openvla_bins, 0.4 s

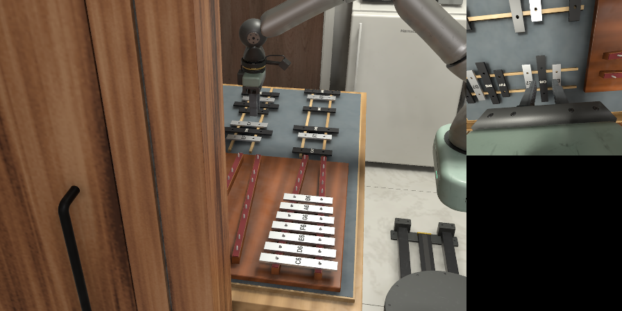R 62 -134 1623, 4 85 53, -20 53 -83, 32. Base. Camera 1714, -3 -85 -53

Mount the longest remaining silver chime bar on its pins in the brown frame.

117 137 178 128 128 128 73 128 128 128
